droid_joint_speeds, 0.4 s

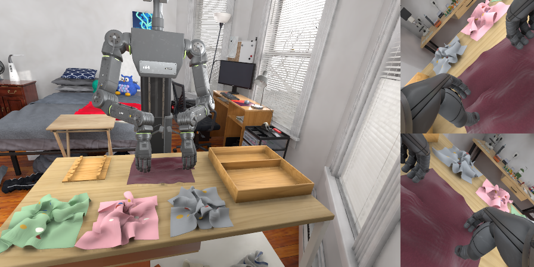R joints 22 14 -45 84 8 -72 44, 494 -67 30, -20 0 -98, 98 0 -20, 38, tips 13 14 105, 18 64 105, 4 65 105, -11 64 102, -23 66 92. L joints 18 13 -36 85 6 -73 36, 496 95 30, -21 1 -98, -98 0 21, 38, tips 13 -14 104, 18 -64 105, 4 -64 105, -11 -64 102, -24 -66 92. Torso joints 857. Base. Camera 1273 -71 499, -89 26 -37, 25 96 8

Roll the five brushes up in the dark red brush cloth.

[0.02, -0.03, -0.01, -0.10, -0.18, 0.21, 0.06, 0.55, 0.000, 0.000, 0.000, 0.001, -0.002, 0.001, 0.000, 0.000, 0.000, 0.000, 0.000, 0.000, 0.000, 0.000, 0.000, 0.02, -0.02, 0.00, -0.09, -0.14, 0.27, 0.06, 0.55, 0.001, -0.002, 0.000, 0.000, 0.000, 0.000, 0.000, 0.003, -0.001, 0.000, 0.000, 0.000, 0.000, 0.000, 0.000, 0.000, 0.000, 0.000, 0.000]
